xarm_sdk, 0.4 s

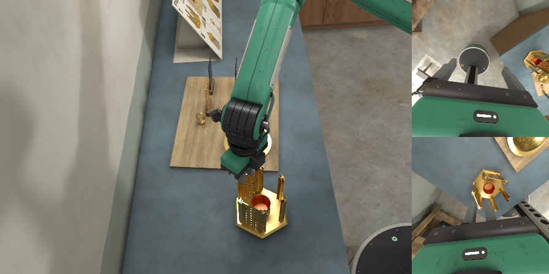R 471 -503 233, 1 1 -100, -99 -15 -1, 20. L 500 -27 400, 0 0 -100, 0 -100 0, 110. Base. Camera 788 -156 1026, -33 -50 -80, -75 65 -10
right.set_servo_cartesian([471.0, -503.3, 233.3, -179.5, 0.3, -81.5])
right.set_gripper_position(152)
left.set_servo_cartesian([499.7, -26.6, 400.4, -180.0, 0.0, 0.0])
left.set_gripper_position(850)
base.move(0.0, 0.0, 0.0)

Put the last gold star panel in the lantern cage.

right.set_servo_cartesian([446.1, -556.6, 250.2, -180.2, 0.1, -89.4])
left.set_servo_cartesian([499.7, -27.2, 400.5, -180.0, 0.0, 0.0])
base.move(0.2, 0.0, 0.0)
